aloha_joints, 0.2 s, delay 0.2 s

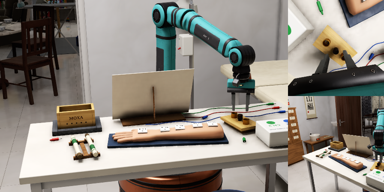R joints -44 -4 111 0 72 -135, 451 382 87, 0 0 -100, -1 -100 0, 44. Camera 2256 374 698, -93 -21 -30, -21 98 -3
[-0.774, -0.064, 1.943, 0.000, 1.260, -2.356, 0.40]

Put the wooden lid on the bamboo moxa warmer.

[-0.774, -0.048, 1.991, 0.001, 1.197, -2.357, 0.40]
